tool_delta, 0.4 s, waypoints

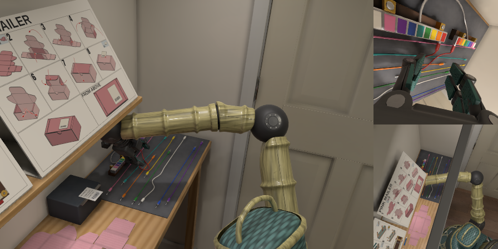R -133 701 1039, 30 76 57, 23 -64 73, 54. Base. Camera 763, 3 48 88, 100 -6 0

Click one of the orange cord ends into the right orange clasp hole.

R436500513513473534499 B500500500
